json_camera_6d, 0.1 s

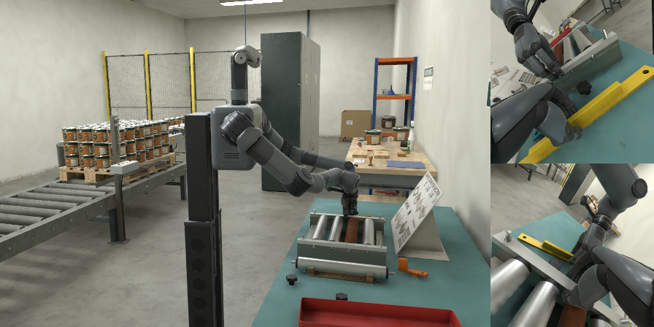R 464 236 1851, 2 97 23, 30 -23 93, 21, tips 17 26 124, 25 63 125, 6 64 125, -13 40 67. L 501 261 1981, 2 99 16, 6 -16 99, 24, tips 17 -26 124, 25 -67 125, 6 -67 124, -13 -40 66. Base. Camera 666, -1 -98 -19
{"right": {"position": [0.464, 0.236, 1.851], "rotation": [-0.955, -0.046, 0.294, 0.297, -0.229, 0.927], "gripper": 0.021, "thumb": [0.017, 0.026, 0.124], "index": [0.025, 0.063, 0.125], "middle": [0.006, 0.064, 0.125], "ring": [-0.013, 0.040, 0.067]}, "left": {"position": [0.501, 0.261, 1.981], "rotation": [-0.998, 0.009, 0.067, 0.065, -0.160, 0.985], "gripper": 0.024, "thumb": [0.017, -0.026, 0.124], "index": [0.025, -0.067, 0.125], "middle": [0.006, -0.067, 0.124], "ring": [-0.013, -0.040, 0.066]}, "base": [0.000, 0.000, 0.000]}

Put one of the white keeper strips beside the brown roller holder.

{"right": {"position": [0.464, 0.236, 1.851], "rotation": [-0.955, -0.046, 0.294, 0.297, -0.228, 0.927], "gripper": 0.002, "thumb": [0.020, 0.056, 0.114], "index": [0.024, 0.049, 0.120], "middle": [0.006, 0.053, 0.119], "ring": [-0.013, 0.040, 0.064]}, "left": {"position": [0.501, 0.261, 1.981], "rotation": [-0.998, 0.009, 0.067, 0.065, -0.160, 0.985], "gripper": 0.024, "thumb": [0.017, -0.026, 0.124], "index": [0.026, -0.066, 0.125], "middle": [0.006, -0.067, 0.124], "ring": [-0.013, -0.040, 0.066]}, "base": [0.000, 0.000, 0.000]}
